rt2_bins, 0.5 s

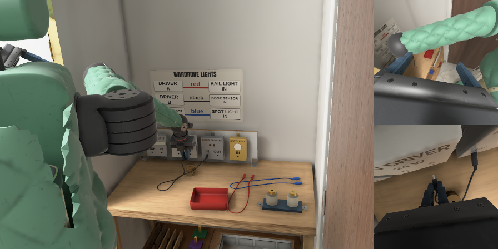R 946 -454 63, 27 -13 -95, -42 -91 0, 11. L 446 14 645, 4 -87 -50, -94 13 -32, 110. Base. Camera -747 -283 893, 93 -10 -36, -14 -99 -7

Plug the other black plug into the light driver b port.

0 130 128 127 128 127 133 255 127 129 128 128 128 128 0 128 128 128
